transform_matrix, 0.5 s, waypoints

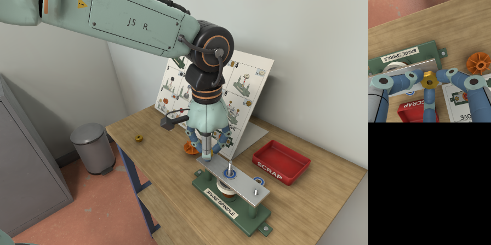R 442 -129 117, -1 0 -100, 73 68 0, 21, tips 0 -18 145, 16 10 145, -17 9 145. Base. Camera 183 -404 486, 47 65 -59, 77 -63 -9
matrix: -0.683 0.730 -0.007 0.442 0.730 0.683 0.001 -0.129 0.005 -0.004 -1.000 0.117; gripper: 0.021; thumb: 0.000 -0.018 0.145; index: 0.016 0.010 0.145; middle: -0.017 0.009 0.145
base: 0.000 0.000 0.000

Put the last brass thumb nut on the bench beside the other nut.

matrix: -0.944 -0.329 -0.005 0.442 -0.329 0.944 0.001 -0.129 0.005 0.002 -1.000 0.120; gripper: 0.007; thumb: 0.000 -0.007 0.140; index: 0.002 0.000 0.138; middle: -0.001 0.002 0.137
